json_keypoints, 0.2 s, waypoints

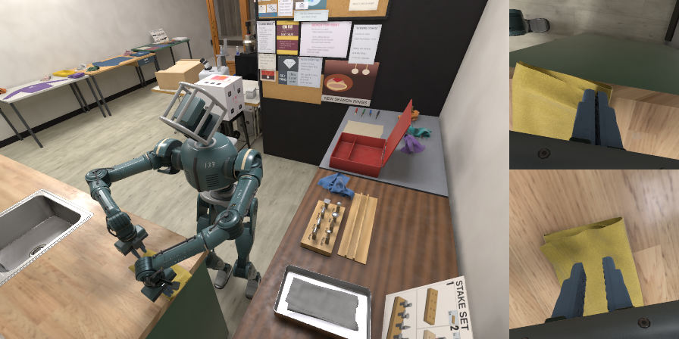R 457 -143 133, -4 0 -100, -97 24 4, 20. L 549 52 95, -13 1 -99, 96 -24 -13, 2. Base. Camera 847 568 1005, -74 -30 -61, -33 94 -7
{"right": {"points": [461.2, -143.5, 252.5, 476.5, -147.9, 131.8, 437.2, -138.4, 133.3]}, "left": {"points": [564.6, 50.9, 213.5, 559.5, 49.6, 93.1, 538.7, 54.8, 95.9]}, "base": [0.0, 0.0, 0.000]}

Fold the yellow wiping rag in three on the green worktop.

{"right": {"points": [461.6, -143.5, 252.6, 476.4, -148.0, 131.9, 437.2, -138.5, 133.5]}, "left": {"points": [565.6, 51.1, 213.4, 558.7, 49.9, 93.1, 539.5, 54.6, 95.9]}, "base": [0.1, -0.5, 0.000]}
